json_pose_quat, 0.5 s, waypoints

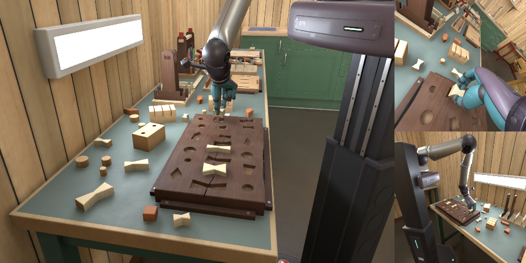R 153 -375 76, 0 0 -100, -68 -74 -1, 18, tips 15 31 124, 23 65 125, 6 63 125, -10 43 56, -22 42 51. Base. Camera 583 432 429, -36 -83 -43, -92 40 -1
{"arm": {"position": [0.153, -0.375, 0.076], "rotation": [0.002, -0.931, 0.364, -0.002], "gripper": 0.018, "thumb": [0.015, 0.031, 0.124], "index": [0.023, 0.065, 0.125], "middle": [0.006, 0.063, 0.125], "ring": [-0.010, 0.043, 0.056], "little": [-0.022, 0.042, 0.051]}, "base": [0.000, 0.000, 0.000]}

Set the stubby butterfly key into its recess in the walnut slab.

{"arm": {"position": [0.154, -0.376, 0.059], "gripper": 0.003, "thumb": [0.016, 0.041, 0.121], "index": [0.023, 0.059, 0.123], "middle": [0.006, 0.058, 0.123], "ring": [-0.010, 0.043, 0.055], "little": [-0.021, 0.041, 0.051]}}
